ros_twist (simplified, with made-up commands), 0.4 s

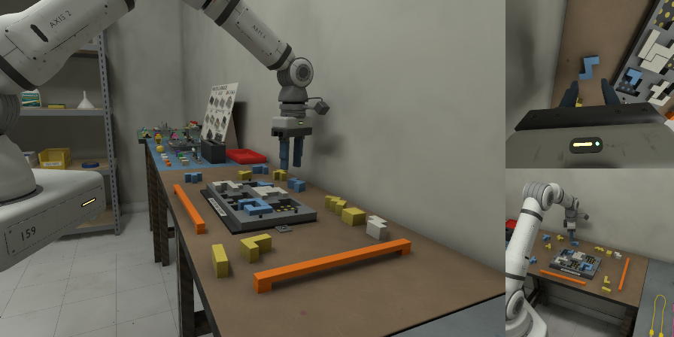R 609 301 65, 0 0 -100, -62 -78 0, 43. Camera 583 -454 221, -9 97 -22, 99 10 2

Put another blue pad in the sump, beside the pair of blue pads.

twist: {linear: {x: 0.005, y: 0.011, z: -0.015}, angular: {x: -0.01, y: -0.01, z: 0.03}}
gripper: {position: 0.043}
